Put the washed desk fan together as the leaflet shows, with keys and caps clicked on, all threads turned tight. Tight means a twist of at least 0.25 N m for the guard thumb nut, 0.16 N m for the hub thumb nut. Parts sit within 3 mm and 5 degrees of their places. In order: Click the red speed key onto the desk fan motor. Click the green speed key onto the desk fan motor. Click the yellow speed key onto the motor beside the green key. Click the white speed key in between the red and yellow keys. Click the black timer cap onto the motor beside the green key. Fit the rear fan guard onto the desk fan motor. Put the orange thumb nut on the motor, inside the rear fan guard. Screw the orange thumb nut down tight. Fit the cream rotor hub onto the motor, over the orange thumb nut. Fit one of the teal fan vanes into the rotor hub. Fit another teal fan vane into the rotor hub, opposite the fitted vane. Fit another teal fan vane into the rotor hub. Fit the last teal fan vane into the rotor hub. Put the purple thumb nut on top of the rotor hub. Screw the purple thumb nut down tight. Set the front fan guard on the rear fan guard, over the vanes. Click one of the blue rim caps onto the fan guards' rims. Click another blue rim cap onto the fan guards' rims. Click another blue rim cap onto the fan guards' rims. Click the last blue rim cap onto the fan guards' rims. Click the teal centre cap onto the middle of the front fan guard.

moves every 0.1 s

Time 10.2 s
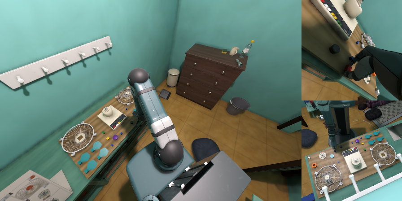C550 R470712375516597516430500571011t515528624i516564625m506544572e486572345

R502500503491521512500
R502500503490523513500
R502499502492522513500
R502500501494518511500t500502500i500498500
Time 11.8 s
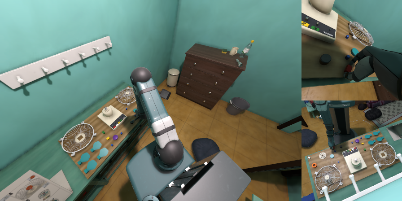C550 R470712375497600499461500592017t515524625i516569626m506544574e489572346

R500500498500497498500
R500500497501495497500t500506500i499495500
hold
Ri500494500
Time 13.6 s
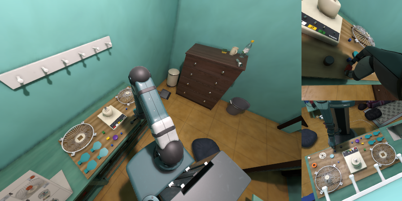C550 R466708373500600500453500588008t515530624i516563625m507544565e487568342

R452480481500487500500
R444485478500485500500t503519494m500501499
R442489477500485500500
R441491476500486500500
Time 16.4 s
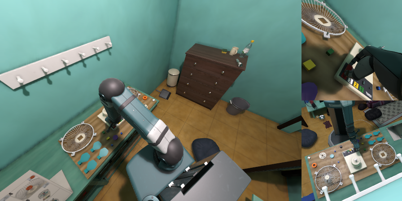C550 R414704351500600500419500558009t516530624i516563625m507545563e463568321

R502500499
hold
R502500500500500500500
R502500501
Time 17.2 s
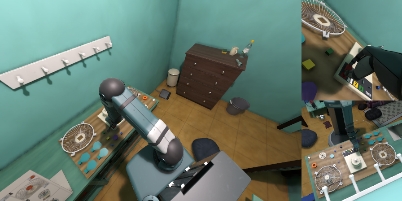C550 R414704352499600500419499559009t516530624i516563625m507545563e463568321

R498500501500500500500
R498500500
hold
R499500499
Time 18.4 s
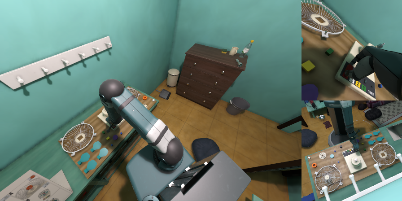C550 R413707352497600498421499562008t515531624i515562625m507545563e461571323

R500513500499501500500i508463480
hold
hold
R500503499501497498500
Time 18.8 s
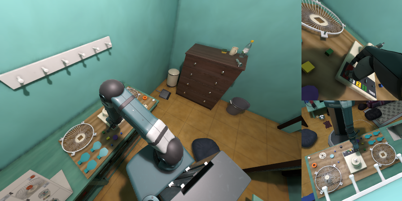C550 R413707352496600498422498563008t515530624i516561624m507545563e461571323

R500497499502495497500
R500497499502496497500
hold
hold
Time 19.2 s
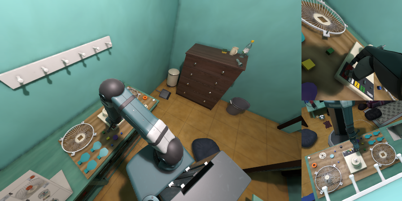C550 R414706352499600500419500559008t515530624i515562625m507545563e462569322

R500498499
Rt503531487i506471486
R500499499t501511497i502489497
Rt500499500i500501500
R500493499t500497500i500503500
R499487498500500500500t500495500i500505500
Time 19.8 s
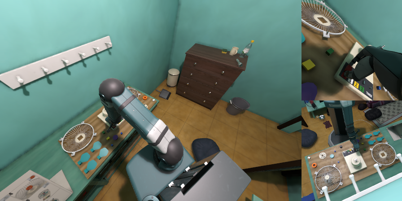C550 R414704351499600500419500559013t515527624i515565625m507545563e463569321

R494486494499501501500t500495500i500505500m500498503
R487491488496503503500i500504500m500498507
R479502480493506505500t500499500m500499509
R473510476491508507500
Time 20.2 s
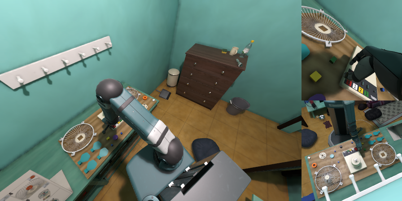C550 R407702345494600493422500563018t515524624i515569625m507543570e462567318

R475512477492507506500m500501504
R482510483494504504500
R490506490m500500502
hold
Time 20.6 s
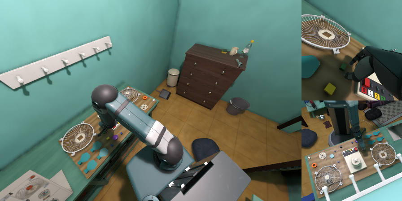C550 R401706339489598486426501567018t515524624i515569625m507543573e457571315

R500500499500500501500
hold
R500500500
R498501500
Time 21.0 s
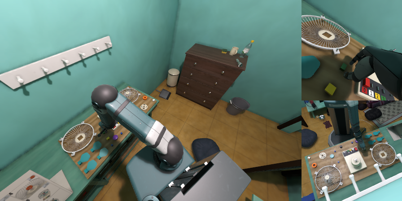C550 R401706339488598487426500567017t515524624i515569625m507543574e457571315

R491507498500498500500
R485513497501497499500
R488516497501497499500
R495515498t500504500i500497500
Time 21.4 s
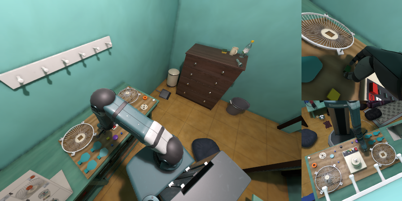C550 R396711338489599487424500564017t515524624i515569625m507543574e454576315

R499509499
Ri500497500
Rt500503500i500497500
Rt500503500i500497500
Ri500497500
Rt499500500i500499500
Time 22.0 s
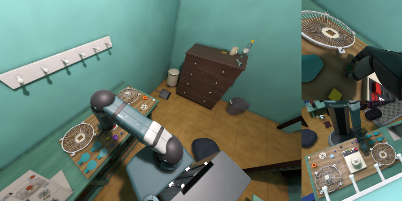C550 R396712338489599487424500564011t516529624i515566625m507543574e453578315

Rm500500499
R500500500501499500500t500501500i500498500m500500498
R500500499504493497500
R499500498509485494500t501502500
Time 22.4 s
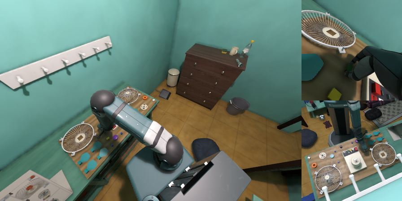C550 R396712338491599489421500561011t515528624i515565626m507543572e453578315

R498500497513479492500t500502500
R498500497515476492500m500500499
R499500497514478493500
R499501497511482495500
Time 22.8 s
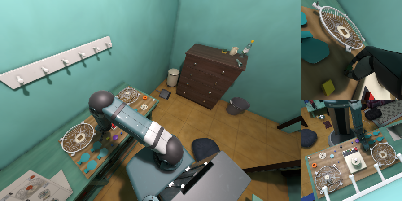C550 R396712337502600508406499534011t515529625i515565626m507543572e452578313

R500501498507490497500t500501500i500499500
Rt500499500i500501500m500500501
R500500500t500496500i500503500
R500500500500500500500t500495500i500504500
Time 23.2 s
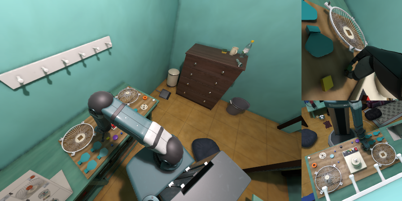C550 R396713337504599514403500525012t515528625i515567626m507543572e452578313

hold
Rt500498500m500500501
hold
Rm499500502
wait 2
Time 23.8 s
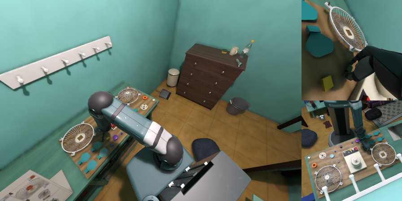C550 R396713337504599514403500525018t515524625i515570626m506543574e452578313

R500499500498503501500
R501499501496505501500t500506500i500493500
R501499501497504501500
Rt500506500i500493500
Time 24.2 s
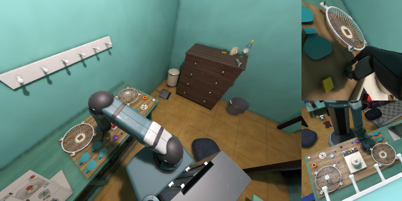C550 R396712337503599510405500530011t515528625i515565626m506543574e452578313

Rt500505500i501493500
Rt500507498i501491497m500500499
Rt501514496i502485495m500500497
Rt502520493i503479492
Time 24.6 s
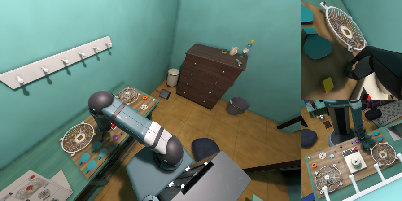C550 R396712337503599510405500530009t515529625i515562626m506543573e452578313

Rt502521493i503481493m500500497
Rt502522493i503480493m500500497
Rt502521493m500500497
Rm500500497
R501498500
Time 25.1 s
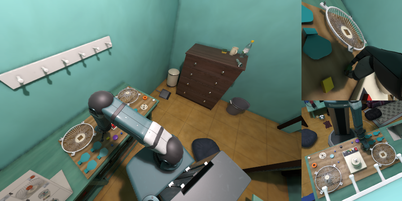C550 R396712337503599511405500530009t515530624i515563626m506544568e452578313

R504486503500501500500m500500497
R508472508500502500500
R519465520500506500500
R530466531500509500500m500500497
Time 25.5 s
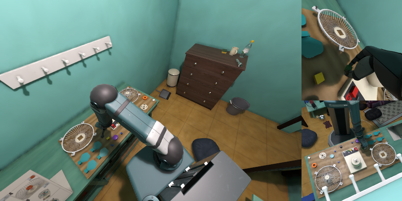C550 R401701343503599510406499535008t515530624i515563626m506544566e457569314

R538474540500511500500
R542484544500513500500
R544497546500514499500m500501498
R542507543500513499500
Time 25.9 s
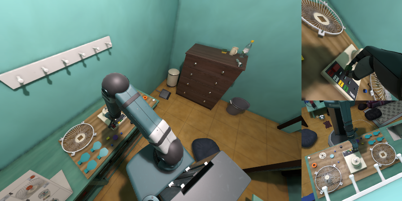C550 R416696358505599509413499550009t515530624i515563626m506544563e468562321

R532515533500509499500
R520519521500506500500
R510514510
hold
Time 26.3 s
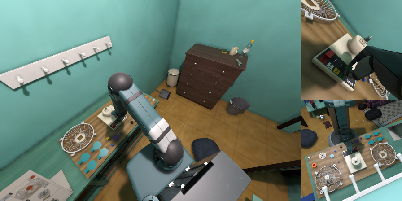C550 R425702367506599508419500558009t515530624i515563626m506545562e470567328

hold
hold
R501503502501500500500
R501505502501500501500
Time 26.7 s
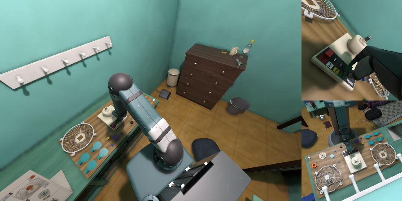C550 R426703368506599509419499558009t515530624i515563626m506545562e470567329

R501506501501500501500
R501505500
R500503500
hold
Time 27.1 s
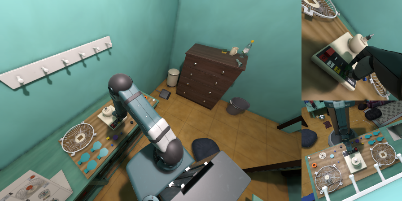C550 R426705368505599510419498558009t515530624i515563626m506545562e469569330

hold
hold
R501505500499501500500t503530488i506469486m500500501
R501510501498503501500t504540480i508461478
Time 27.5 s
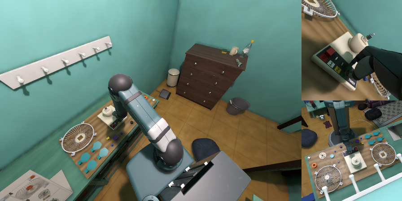C550 R426706368505599509419499559009t515530624i515562626m506545563e469569330

R501513501498504502500t505540480i509460478
R501514500498504502500t505540480
R501514500i508460478
hold
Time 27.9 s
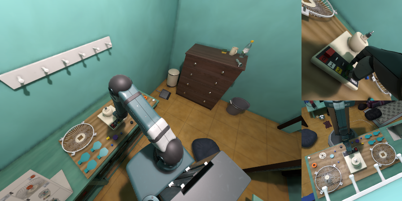C550 R425707369502600508422497562008t514531624i515562625m506545563e468571331

hold
R500504500501497498500
R500497500502495497500
R500496500502496497500
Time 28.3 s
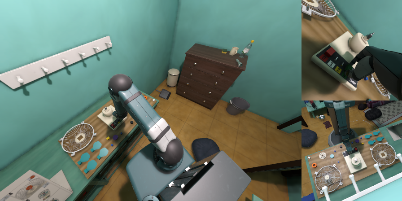C550 R426706368504599509420498560008t515530624i516562626m506545563e469570330

R501497500501498499500
hold
hold
R500499500t502522493i504478492
R500498500t500499500i500499500
